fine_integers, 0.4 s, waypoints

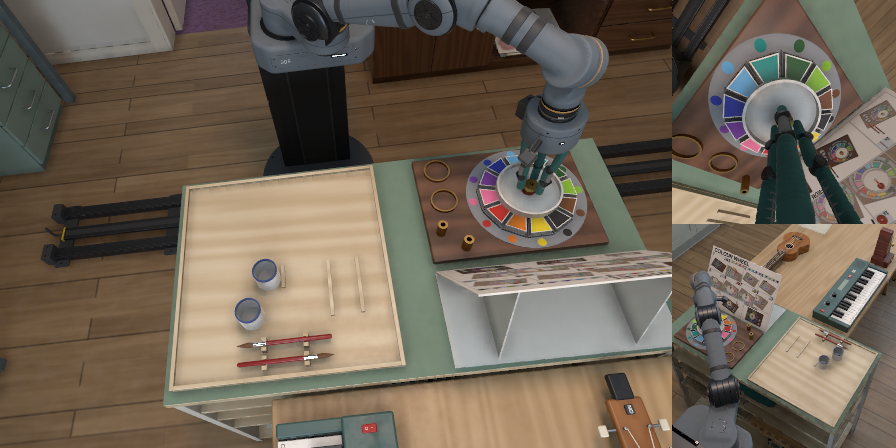R 548 468 70, 7 6 -100, 4 100 6, 27. Base. Camera 1062 66 880, -50 -1 -87, 9 99 -7
54826,46797,6993,707,30666,941,2707,0,0,0

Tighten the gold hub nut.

54841,46774,7020,13865,27715,1394,0,0,-6,0
